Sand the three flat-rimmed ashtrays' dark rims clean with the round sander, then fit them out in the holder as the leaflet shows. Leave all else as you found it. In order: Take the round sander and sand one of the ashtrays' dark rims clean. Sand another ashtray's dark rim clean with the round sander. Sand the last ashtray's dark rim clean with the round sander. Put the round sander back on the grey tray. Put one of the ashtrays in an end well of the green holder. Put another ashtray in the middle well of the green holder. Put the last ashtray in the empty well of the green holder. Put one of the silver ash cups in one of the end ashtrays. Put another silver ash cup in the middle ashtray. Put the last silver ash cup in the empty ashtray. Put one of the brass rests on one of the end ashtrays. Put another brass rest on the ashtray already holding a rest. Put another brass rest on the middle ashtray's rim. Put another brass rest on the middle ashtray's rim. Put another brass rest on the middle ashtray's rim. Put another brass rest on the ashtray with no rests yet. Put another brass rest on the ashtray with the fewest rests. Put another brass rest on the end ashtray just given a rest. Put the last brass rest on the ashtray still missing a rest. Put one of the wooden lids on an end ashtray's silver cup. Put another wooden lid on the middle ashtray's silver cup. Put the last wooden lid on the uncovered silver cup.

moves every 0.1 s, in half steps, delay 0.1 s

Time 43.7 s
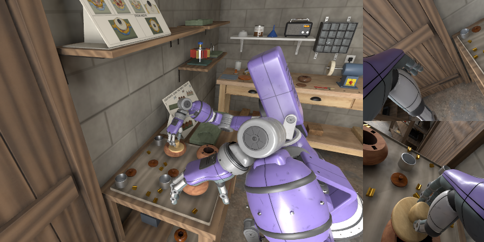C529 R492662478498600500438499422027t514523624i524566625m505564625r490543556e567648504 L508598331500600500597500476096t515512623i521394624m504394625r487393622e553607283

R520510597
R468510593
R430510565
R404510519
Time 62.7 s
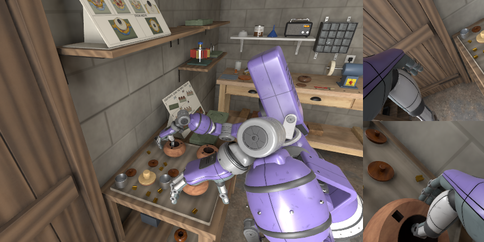C529 R475677489500600500401500515045t515517624i524577626m506577625r490540566e567659496 L508598332500600500597500476096t515512623i521394624m504394625r487393622e553607283

Rt500504500i500494500m500495500
Ri500494500m500495500
Rt500499500i500494500m500495500
Ri500499500m500495500
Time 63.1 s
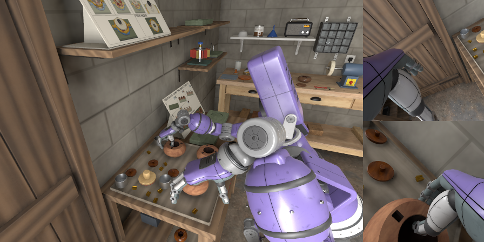C529 R475677489500600500401500515034t515521624i524569626m506571625r490540566e567659496 L508598332500600500597500476096t515512623i521394624m504394625r487393622e553607283

Rt500509499i499495499m500496499
Rt502527493i498488496m499491496r500500498
Rt504540485i497481493m499484492r500500497
Rt505542482i497479492m499482491
Ri497478492m499480491r500500497
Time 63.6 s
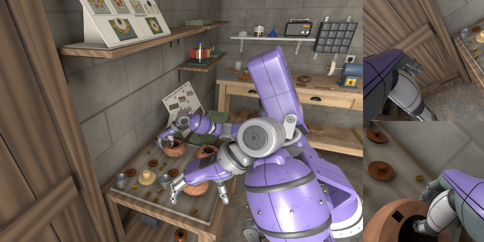C529 R475678489500600500401500515030t515523624i524567625m506568625r490540564e567659496 L508598332500600500597500476096t515512623i521394624m504394625r487393622e553607283

Rr500500497
hold
Rm500481492r500501497
hold
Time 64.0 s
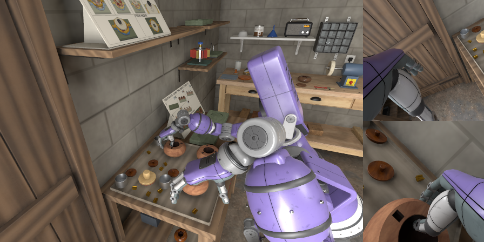C529 R475678489500600500401500515029t515524624i523567625m505568625r490540560e567659496 L508598332500600500597500476096t515512623i521394624m504394625r487393622e553607283

R499496499
R500480500r500501497
R501464501
R508460503500502500500
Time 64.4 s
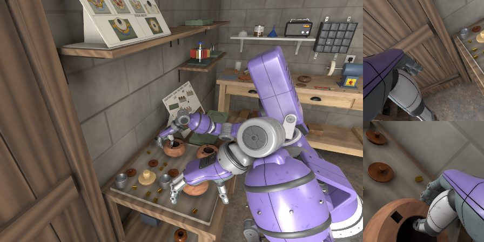C529 R475676489500600500401500515029t515523624i523567625m507568625r490541558e566659496 L507598332500600500597500476096t515512623i521394624m504394625r487393622e553607283

R518468505500504500500
R549468518499510499500
R580464533499516499500
R597460545499520499500
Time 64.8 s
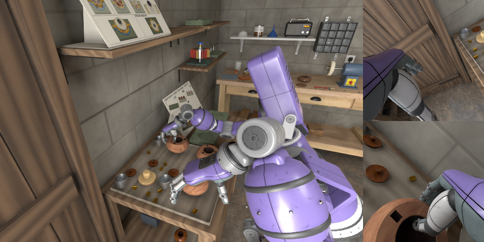C529 R482668492499600500402500520029t516523624i523567625m507567625r490542556e568657499 L507599332500600500597500476096t515512623i521394624m504394625r487393622e553607283

R596462551500522497500
R592470558499522496500t503541482r500501500
R587482564499522496500
R585492574499524496500
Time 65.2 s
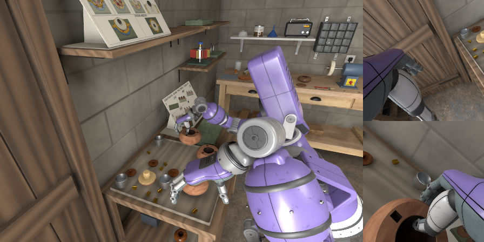C529 R502662503500600500406500535029t515523624i523567625m507567625r490543556e582657508 L507599332500600500597500476096t515512623i521394624m504394625r487393622e553607283

R583498581499526496500
R575502584499524496500
R570502590500524497500
R565502594499526499500
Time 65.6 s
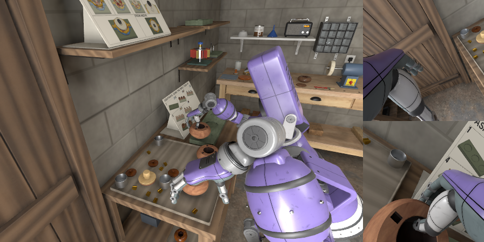C529 R518662520501600499414501551029t515523624i523567625m507567625r490543556e599655514 L508598332500600500597500476096t515512623i521394624m504394625r487393622e553607283

R562502597499526499500
R558502595499524496500
R555502598499524496500
R552502601500524497500
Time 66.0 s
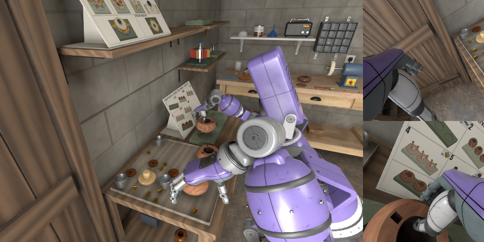C529 R531663540501600498425502566029t515523624i523567625m507568625r490543556e612653516 L508598332500600500597500476096t515512623i521394624m504394625r487393622e553607283

R549502601500524497500
R549502603500526497500
R549502601499524499500
R549502601499524499500
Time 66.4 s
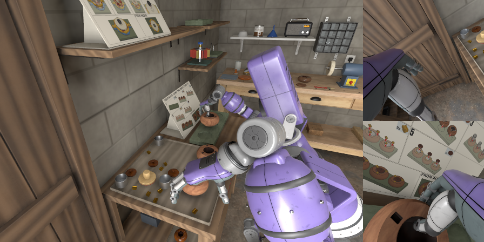C529 R540664559501600498436503577029t515523624i523567625m507568625r490543556e616651517 L508598332500600500597500476096t515512623i521394624m504394625r487393622e553607283

R551502602500524497500
R554502602501526499500
R555502601501526499500
R557504597500524497500
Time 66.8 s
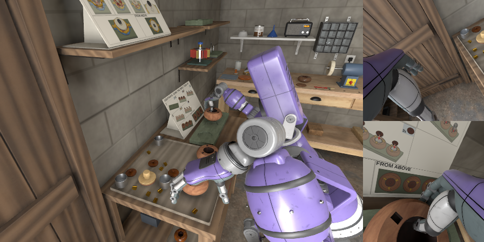C529 R553665583501600496452504588029t515523624i523567625m507568625r490543556e617646519 L507598332500600500597500476096t515512623i521394624m504394625r487393622e553607283

R558504593499524499500
R546504569500518500500
R533504546501512499500
R517506522501506499500
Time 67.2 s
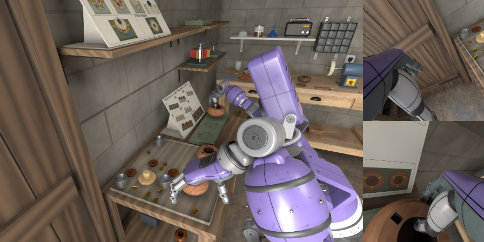C529 R563666599501600495465505594029t514523624i523567625m507568625r490543556e614639522 L508598332500600500597500476096t515512623i521394624m504394625r487393622e553607283

R506506510501504499500
hold
hold
hold
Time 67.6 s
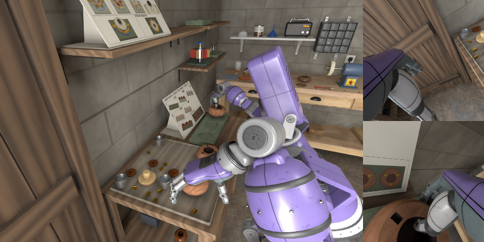C529 R565668603501600496468504595029t514523624i523567625m507568625r490543556e613638522 L508598332500600500597500476096t515512623i521394624m504394625r487393622e553607283

hold
R501498499497500500500
hold
R504504499494500508500
R504512499491502516500
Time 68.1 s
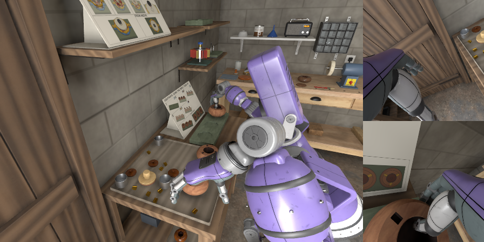C529 R565668603501600496468504595029t514523624i523567625m507568625r490543556e613638522 L507598332500600500597500476096t515512623i521394624m504394625r487393622e553607283

R504514499491502514500
R503508497
R504502499i499479493
R508500500
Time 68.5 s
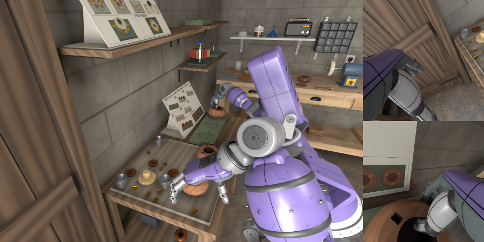C529 R565671602493599491469506595029t514523624i523567625m507568625r490543556e614639521 L507598332500600500597500476096t515512623i521394624m504394625r487393622e553607283

R506500500500500494500
R499502499502500490500
R495504497502500490500t505542482i496481494m498481492
R493506495502498493500
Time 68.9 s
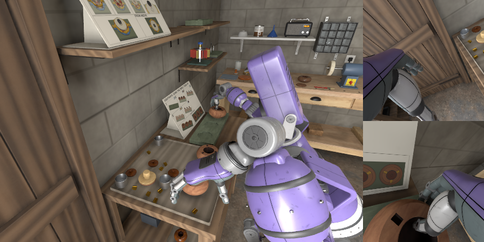C529 R566671603496600492469506595029t514523624i526566625m507568625r490543556e614639521 L508598332500600500597500476096t515512623i521394624m504394625r487393622e553607283

R495506497500498494500
R499504499
hold
hold
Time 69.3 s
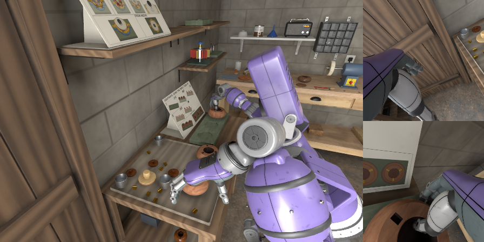C529 R565673602500600494468506595029t514523624i524567625m506568625r490543556e613640521 L507598332500600500597500476096t515512623i521394624m504394625r487393622e553607283

R501502499500500500500t504532489i498484495m499486495
Rt501512498i499495499m500495499
Rt500499500i500501500m500501500
Rt500499500
Rt500499500i500502500m500502500
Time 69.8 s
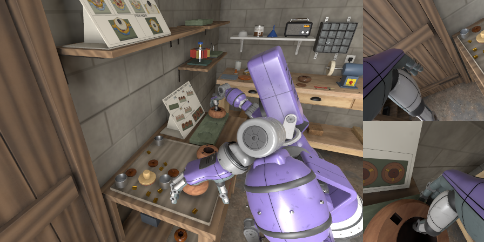C529 R565673602500600494468505595031t515522625i525567625m506568625r490543556e613640521 L508598332500600500597500476096t515512623i521394624m504394625r487393622e553607283

Rt500499500i500502500m500502500
Rt500495499i500505500m500506500r500499501
Rt500492499i500510500m500510500r500499505
Rt500494500i499508500m500508500r500499505
Rt500498500m500503500r500499505
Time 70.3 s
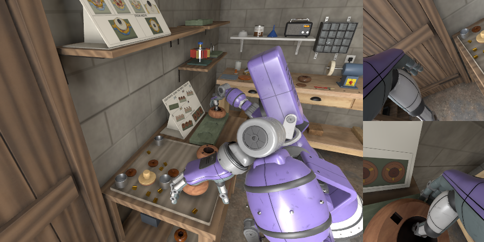C529 R565673602500600494468506595040t515518624i525572626m506573625r490542557e613640521 L508598332500600500597500476096t515512623i521394624m504394625r487393622e553607283

Rr500499505
Rr500499504
Rr500499503
hold
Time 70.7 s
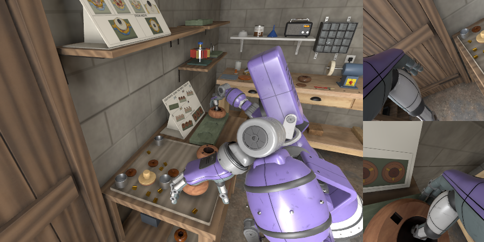C529 R565673602500600494468506595049t514514624i524579626m506578625r490541564e613640521 L508598332500600500597500476096t515512623i521394624m504394625r487393622e553607283

Rt501501500r500500501
R500496500
R500478500
R499456499t500497500i500503500m500503500
R497446494t500496500i500504500m500504500
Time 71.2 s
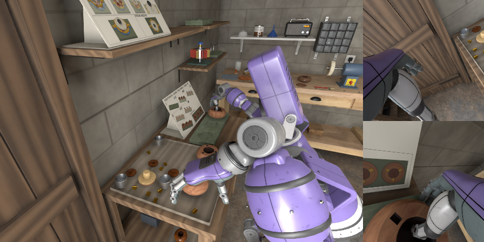C529 R565672602500600494468506595049t515515624i524579626m506578625r490540566e613639522 L508598332500600500597500476096t515512623i521394624m504394625r487393622e553607283

R495448486500498500500
R488460462501492501500
R478476436501488501500
R471490413500484500500
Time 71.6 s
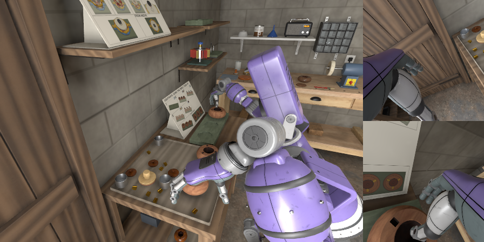C529 R564662600500600494467506594056t515512624i524582626m506582625r490540566e615636522 L508598332500600500597500476096t515512623i521394624m504394625r487393622e553607283

R467496400500480500500
R466500393500480500500
R468500392499480499500
R465500389499478499500
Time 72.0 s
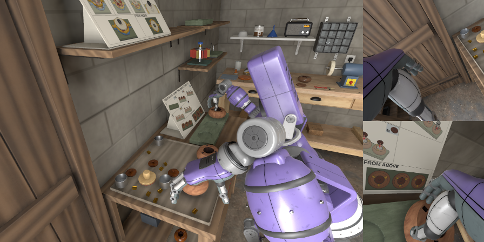C529 R557659579500600496454504589056t515511624i524582626m506582625r490540566e620647519 L508598332500600500597500476096t515512623i521394624m504394625r487393622e553607283

R464500390500478500500
R465502392499480501500
R464500393499480501500
R464500393500478500500e501504499
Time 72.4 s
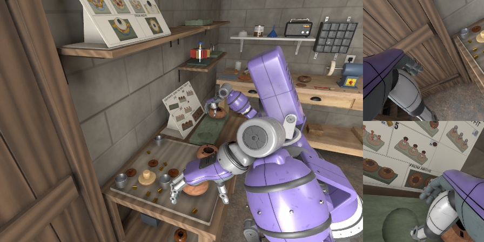C529 R551659558501600497443503582056t515511624i524582626m506582625r490540566e620654515 L508598332500600500597500476096t515512623i521394624m504394625r487393622e553607283

R464500390500478500500e508486506
R464502387497478500500e512468513
R462504389497478500500e501466516
R462508389499478501500
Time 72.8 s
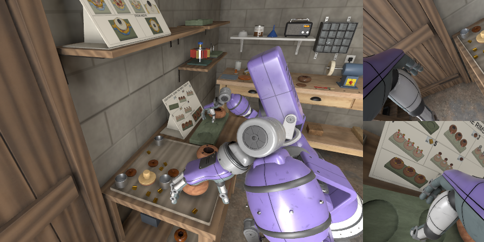C529 R543659533501600498430502572056t515511624i524582626m506582625r490540566e622652516 L508598332500600500597500476096t515512623i521394624m504394625r487393622e553607283

R464506390499478501500
R465506392499478501500
R464508390499480501500
R462510389500480503500
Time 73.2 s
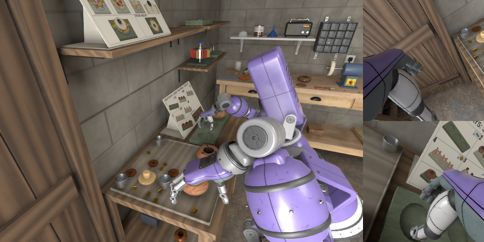C529 R536660510501600499420502560056t515511624i524582626m506582625r490540566e617647519 L508598332500600500597500476096t515512623i521394624m504394625r487393622e553607283

R464510393500480503500e431508497
R463512396499478501500e423512491
R466512402499480501500e424506490
R475510421499484501500e438500488
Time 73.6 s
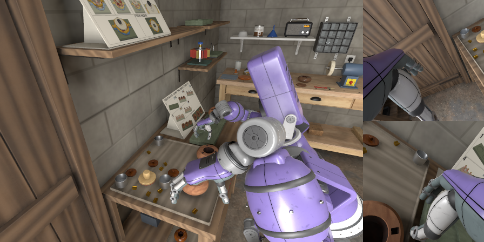C529 R529662491501600500413501549056t515511624i524582626m506582625r490540566e603648518 L508598332500600500597500476096t515512623i521394624m504394625r487393622e553607283

R482506444500488500500e455504489
R490504471
R496502490499498501500
hold
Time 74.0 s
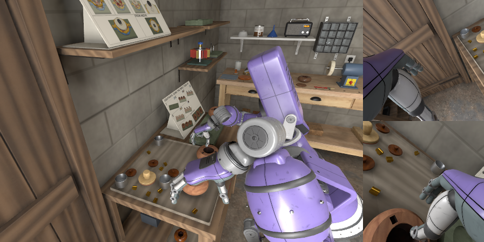C529 R524664476501600500408501540056t515511624i524582626m506582625r490540566e592649516 L508598332500600500597500476096t515512623i521394624m504394625r487393622e553607283

hold
R500520500
R500540500
R500548500
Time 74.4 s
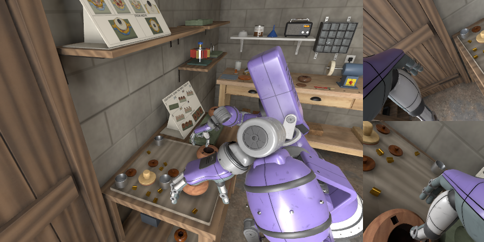C529 R524664475500600499408500540056t515511624i524582626m506582625r490540566e594649516 L508598332500600500597500476096t515512623i521394624m504394625r487393622e553607283

R500542500
R500534500
R500526500t500503500i500498500m500497500
R500518500t500505500i500499500m500498500
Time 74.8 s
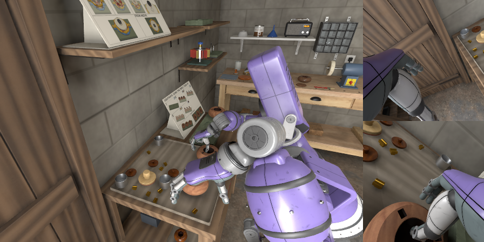C529 R524674475500600499408500540056t515511624i524582626m506582625r490540566e598652516 L508598332500600500597500476096t515512623i521394624m504394625r487393622e553607283

R500512500t500512499i500495499m500495499r500500498
Rt500502500i500499500m500499500r500499500
Rt500498500i500499500r500500501
Rt500495501r500500501
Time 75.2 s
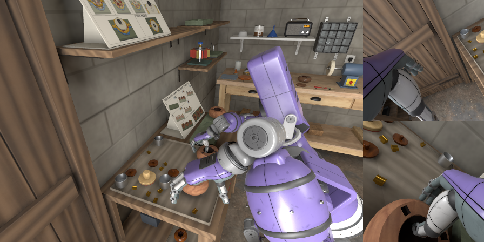C529 R524677475500600499408500540046t515519624i524579625m506579625r490541565e599653516 L508598332500600500597500476096t515512623i521394624m504394625r487393622e553607283

Rt500503500i500495500m500495500
Rm500495500
Rt500505500i500495500m500495500
Rt500504500i500495500m500495500
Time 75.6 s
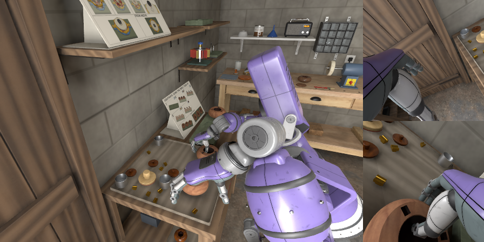C529 R524677475500600499408500540043t515518624i524576625m506575625r490540566e599653516 L508598332500600500597500476096t515512623i521394624m504394625r487393622e553607283

Ri500495500m500495500
Rt500503500i500495500m500495500
Rt500499500i500495500m500495500
Ri500495500m500501500
